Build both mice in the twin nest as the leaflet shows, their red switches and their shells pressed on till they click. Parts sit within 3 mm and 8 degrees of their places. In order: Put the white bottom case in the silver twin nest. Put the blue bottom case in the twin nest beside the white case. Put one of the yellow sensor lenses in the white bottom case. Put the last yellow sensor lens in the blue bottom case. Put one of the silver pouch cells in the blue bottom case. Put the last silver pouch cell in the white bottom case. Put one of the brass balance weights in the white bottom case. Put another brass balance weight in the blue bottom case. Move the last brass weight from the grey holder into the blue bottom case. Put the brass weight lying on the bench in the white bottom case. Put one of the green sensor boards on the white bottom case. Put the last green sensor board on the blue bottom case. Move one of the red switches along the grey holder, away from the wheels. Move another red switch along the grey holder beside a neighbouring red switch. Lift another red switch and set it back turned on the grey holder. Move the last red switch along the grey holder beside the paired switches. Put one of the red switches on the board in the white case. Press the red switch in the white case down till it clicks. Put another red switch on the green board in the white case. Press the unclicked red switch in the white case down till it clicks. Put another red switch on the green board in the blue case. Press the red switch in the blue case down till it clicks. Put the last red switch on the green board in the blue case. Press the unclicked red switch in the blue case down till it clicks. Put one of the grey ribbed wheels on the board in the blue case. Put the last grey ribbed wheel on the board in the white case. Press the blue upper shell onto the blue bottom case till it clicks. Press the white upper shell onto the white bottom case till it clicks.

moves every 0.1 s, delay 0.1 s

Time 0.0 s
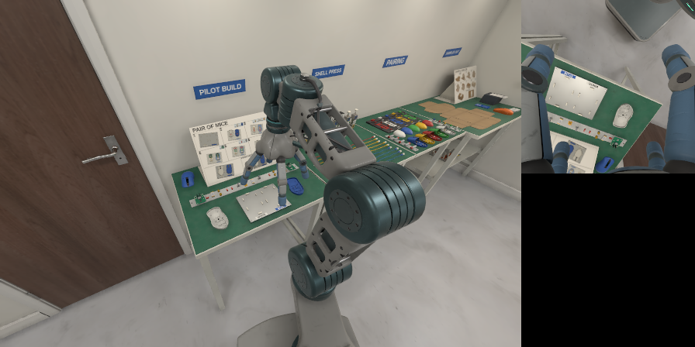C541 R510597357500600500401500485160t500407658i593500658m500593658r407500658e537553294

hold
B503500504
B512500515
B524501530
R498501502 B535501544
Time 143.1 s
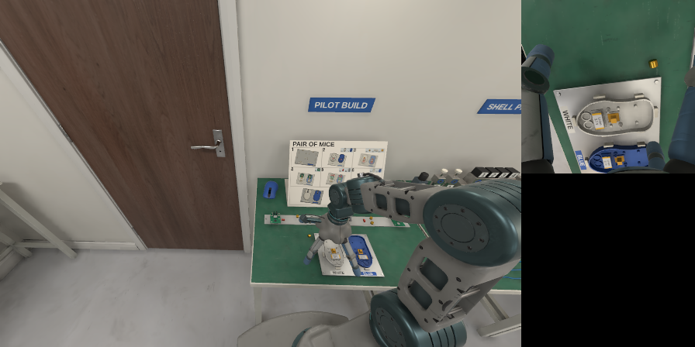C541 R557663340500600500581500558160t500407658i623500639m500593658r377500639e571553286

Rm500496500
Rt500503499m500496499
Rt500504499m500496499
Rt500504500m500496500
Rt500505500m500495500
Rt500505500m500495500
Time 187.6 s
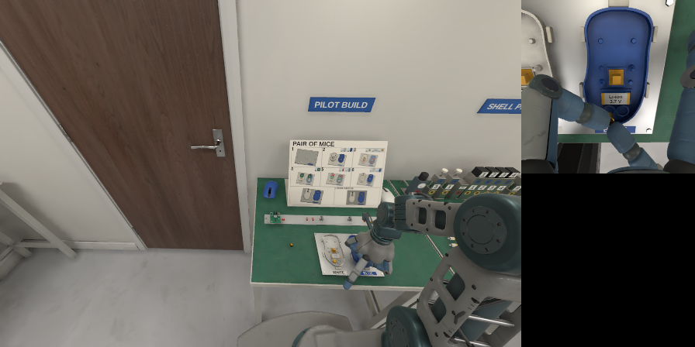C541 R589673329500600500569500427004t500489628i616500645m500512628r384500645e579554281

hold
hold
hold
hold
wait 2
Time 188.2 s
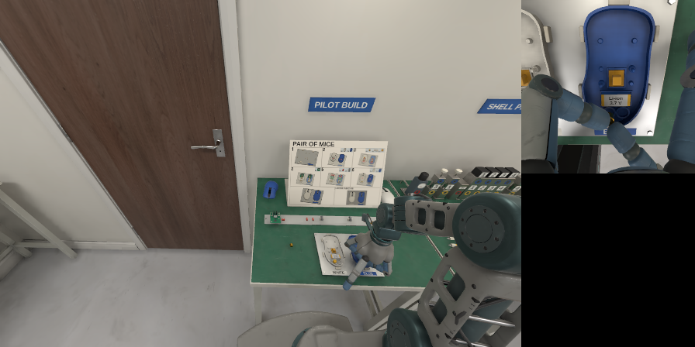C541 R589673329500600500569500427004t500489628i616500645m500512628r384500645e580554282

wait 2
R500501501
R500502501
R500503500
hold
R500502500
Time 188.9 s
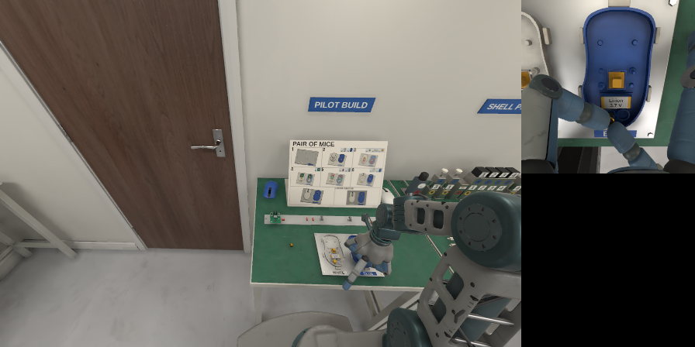C541 R589674330500600500569500427004t500489628i616500645m500512628r384500645e580555283

R499503500
R499503500
hold
hold
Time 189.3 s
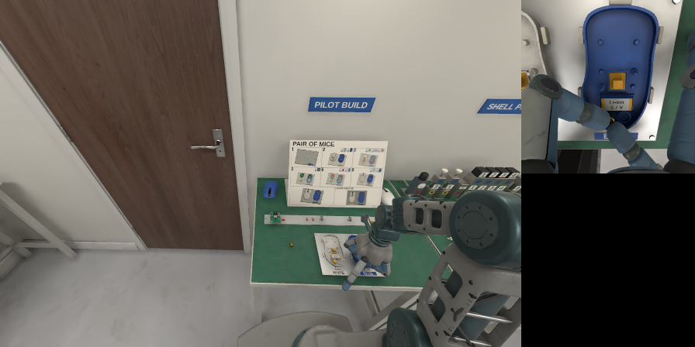C541 R588675330500600500569500427004t500489628i616500645m500512628r384500645e580555284

hold
Rt500501500m500499499
Rt500500501m500500499
Rt500498500m500502500
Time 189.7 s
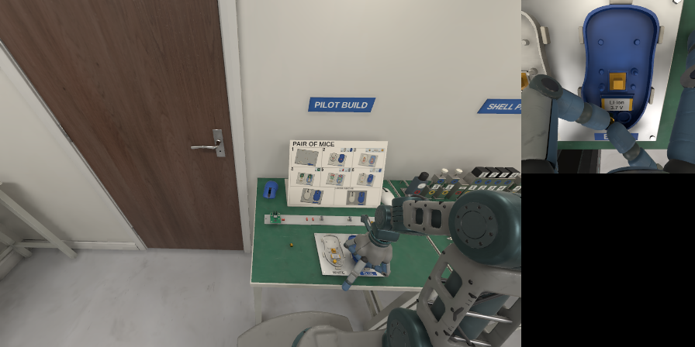C541 R588675330500600500569500427004t500489628i616500645m500512628r384500645e580555284

Rt500495499m500505500
Ri502500498m500504500r498500498
Ri505500496r495500496
Ri506500495r494500495
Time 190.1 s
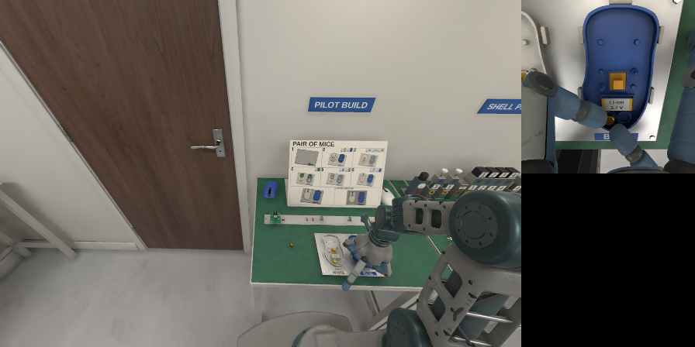C541 R588675330500600500569500427012t500485627i617500644m500516628r383500644e580555284

Ri506500495r495500495
Rr497500497
Rr498500498
hold
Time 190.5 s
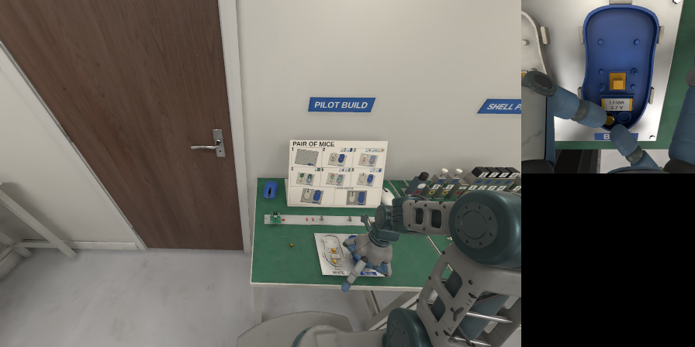C541 R588675330500600500569500427013t500484627i623500639m500516627r377500638e580555284

Ri501500499r499500499
hold
R501494501500498500500
R503484503500496500500
R507480511500488500500
R514481522500475500500
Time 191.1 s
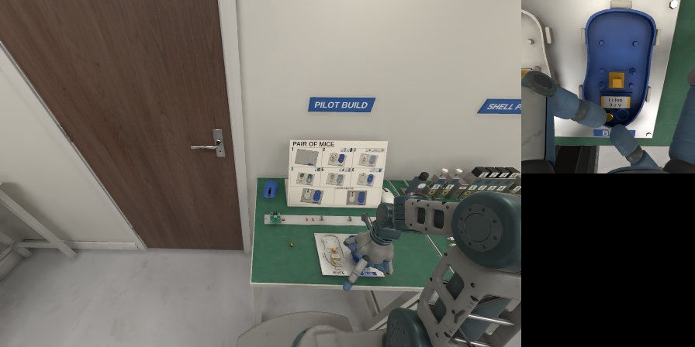C541 R589672330500600500571500429013t500484627i624500638m500516627r376500638e580554281

R520487532500465499500
R524494537500458499500
R526498540500454500500
R528500542500452500500
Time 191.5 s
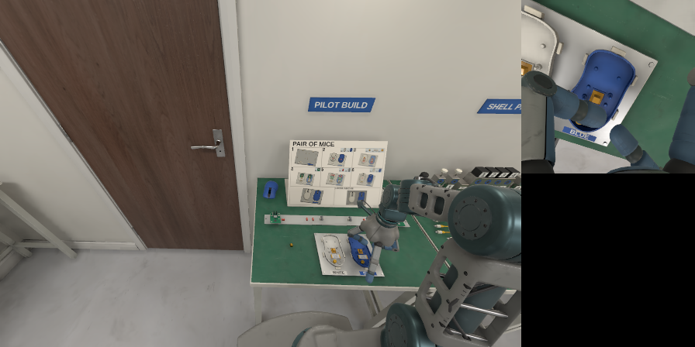C541 R597666342500600500595500470013t500484627i624500638m500516627r376500638e582556288

R527500542500452499500
R526500541501452499500e514520531
R525501538501456499500
R523503533501461499500
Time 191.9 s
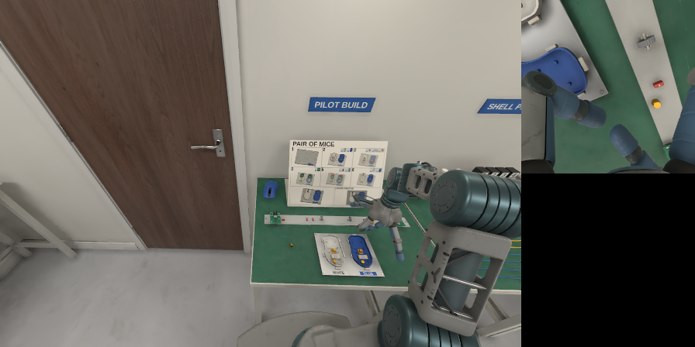C541 R608666360499600500592501540013t500484627i624500638m500516627r376500638e588563302

R517505527501469499500
R511508519500479500500
R507507510500488500500
hold
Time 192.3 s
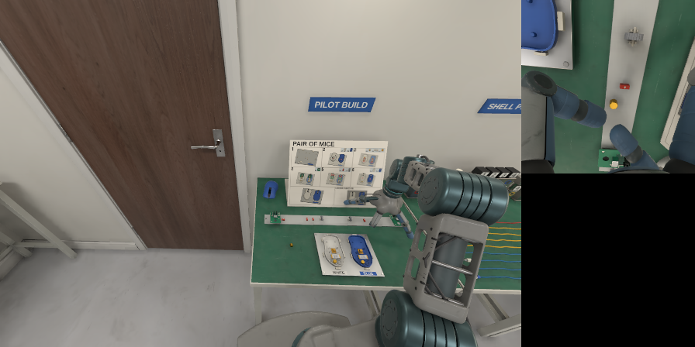C541 R616668372499600499564501577013t500484627i624500638m500516627r376500638e592570313

R500500501501499499500
hold
hold
R500508500
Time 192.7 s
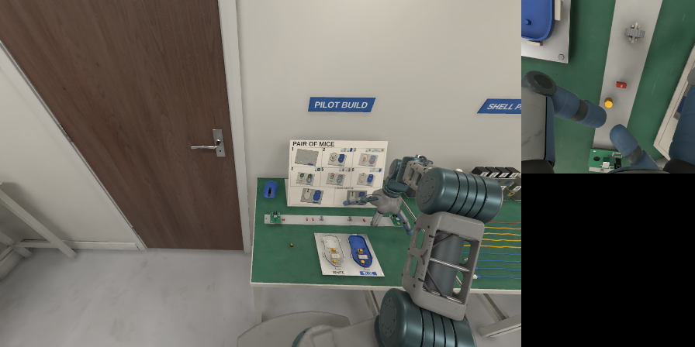C541 R617669373500600500560500580013t500484627i624500638m500516627r376500638e593571314

R499516500
R499517501
R499513500
R500510500
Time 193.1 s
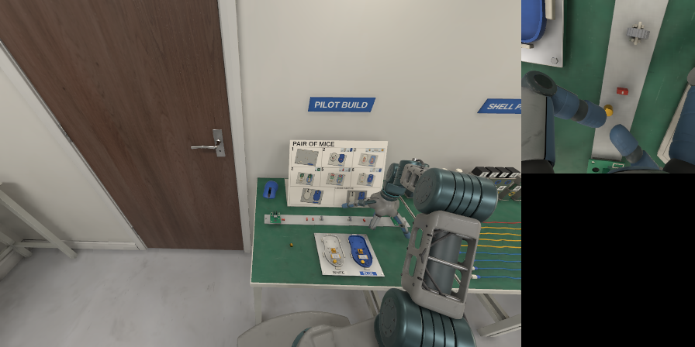C541 R617674373500600500561500580013t500484627i624500638m500516627r376500638e593572315

R500508500
hold
R500501500
R500500500
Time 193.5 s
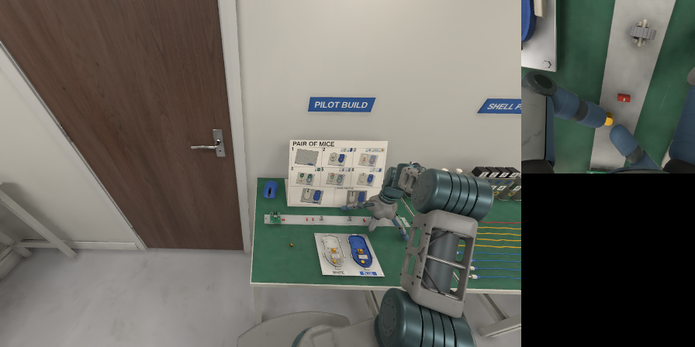C541 R617677373500600500561500580013t500484627i624500638m500516627r376500638e594574317

hold
Rt500505500m500495500
hold
Rt500505500m500495500
Rt500505500m500495500
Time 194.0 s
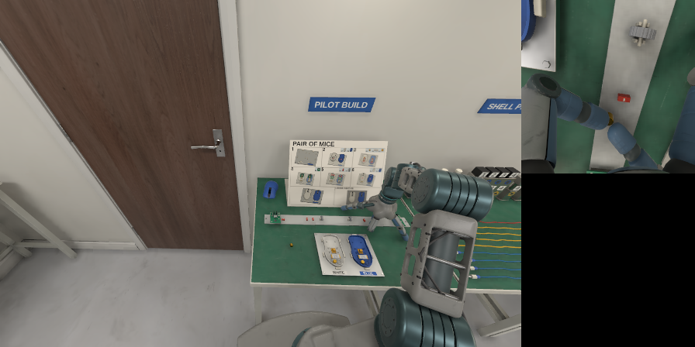C541 R617677373500600500561500580005t500489627i624500638m500512627r376500638e594574317

Rt500501500m500499500
Rt500501499i498500502m500498498r501500502
Rt500500498i497500503r502500502
Ri496500504r504500504
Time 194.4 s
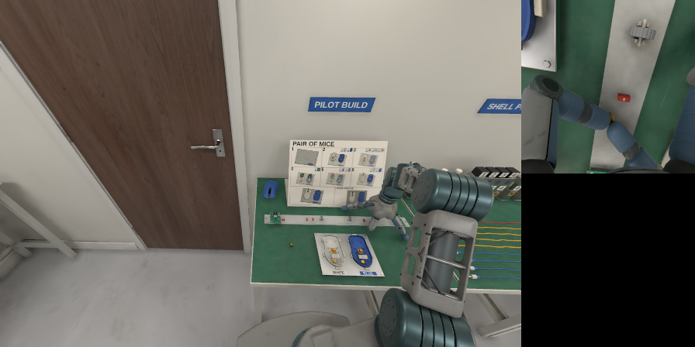C541 R617677373500600500561500580003t500489628i623500639m500512628r376500638e594574317

Ri495500505r506500505
hold
Ri498500501r503500503
R500499500r504500503
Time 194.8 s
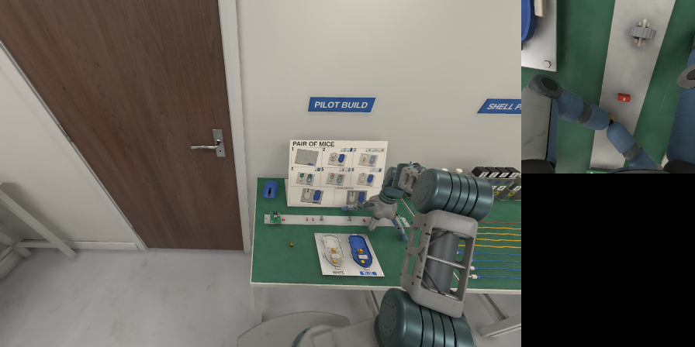C541 R617677373500600500561500580004t500489628i620500642m500511628r380500641e594574317

R499489499
R498478497500498500500
R493473487500490500500
R486477475500481500500
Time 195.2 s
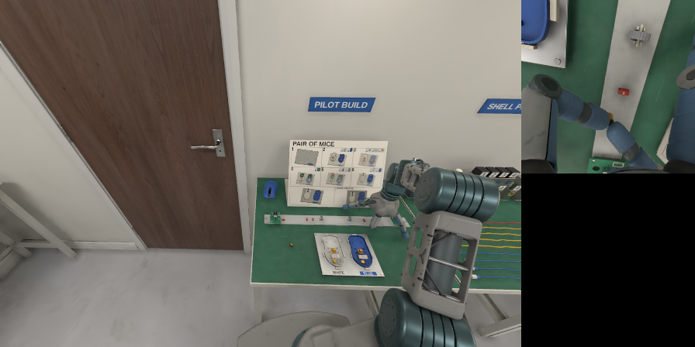C541 R616671372500600500558500581004t500489628i620500642m500511628r383500644e593571314

R480485462500472500500e490482462
R475493454500465500500
R473497450499462500500
R473499450499462500500
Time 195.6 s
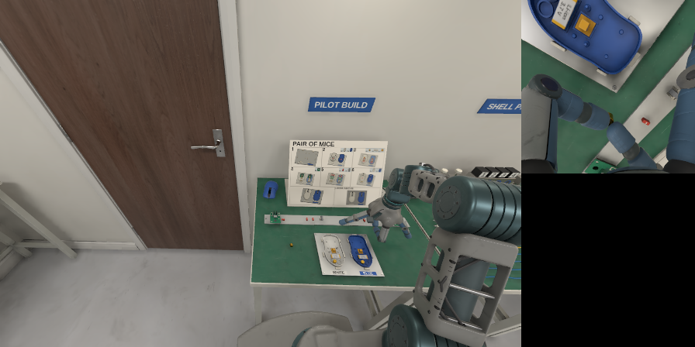C541 R607666355501600501518499598004t500489628i620500642m500511628r384500644e588563299

R474501452499464501500
R475503454499466501500
R480506464499472501500
R485510474499480500500
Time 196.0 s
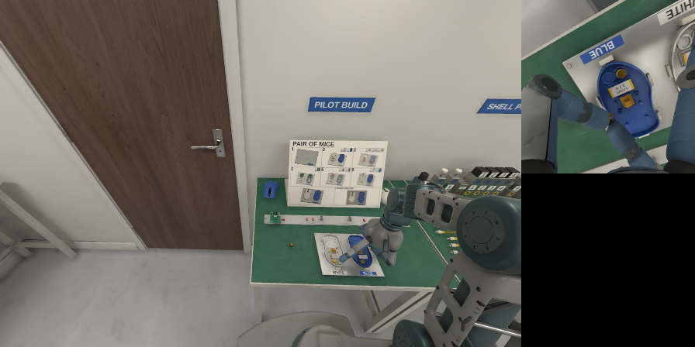C541 R596667335500600501466500594004t500489628i620500642m500511628r384500644e582557282

R492515485499489500500
R497517494
R499512499500499501500
hold
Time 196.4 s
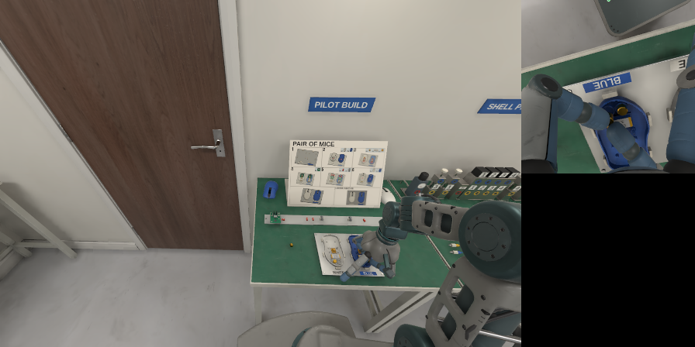C541 R593673329500600500452500588004t500489628i620500642m500511628r384500644e581556279

R500500499500500500500
hold
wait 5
R500501500
R500502500
